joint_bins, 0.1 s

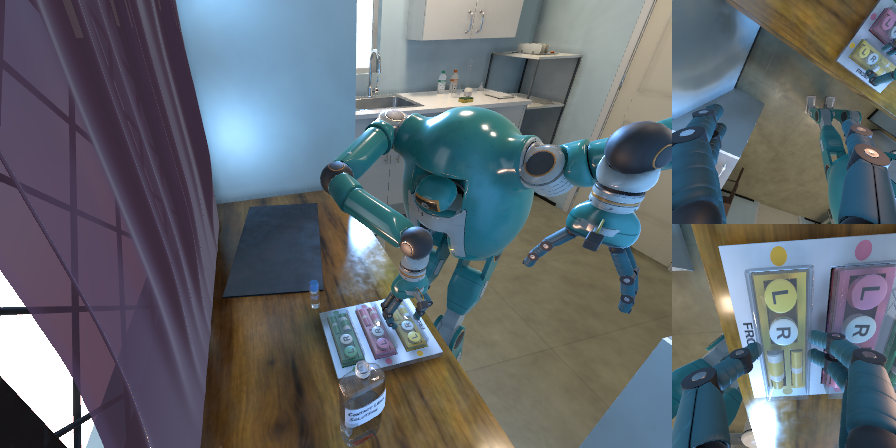R joints 101 14 -81 80 -100 82 -63, 419 121 43, 1 -1 -100, 88 -48 1, 49, tips 0 -33 144, 12 33 146, -12 34 146. L joints 55 123 -24 120 -58 87 -61, 340 397 302, 0 0 -100, 0 -100 0, 126, tips 0 75 145, 12 -74 147, -12 -74 147. Torso joints 430. Base. Camera 935 433 689, -57 -63 -53, -73 68 -2

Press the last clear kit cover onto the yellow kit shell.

128 128 128 129 128 128 128 70 128 128 128 128 128 128 128 128 128 128 128 128 128 128 128 128 255 128 128 128 128 128 128 128 128 128 128 128 128 128
